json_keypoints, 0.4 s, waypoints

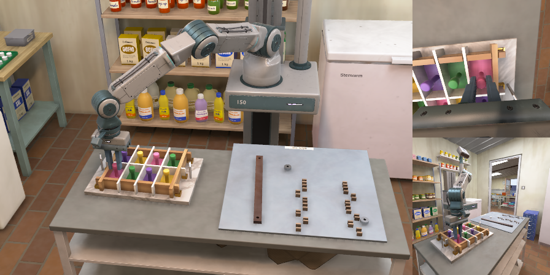R 581 -439 76, 0 0 -100, -5 -100 0, 18. Base. Camera 1835 69 1009, -83 -14 -54, -14 99 -3
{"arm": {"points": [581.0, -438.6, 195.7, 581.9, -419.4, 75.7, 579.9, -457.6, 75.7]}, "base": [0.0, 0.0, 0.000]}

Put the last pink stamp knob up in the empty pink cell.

{"arm": {"points": [580.1, -438.9, 186.9, 580.6, -428.7, 66.9, 579.6, -448.9, 66.9]}}
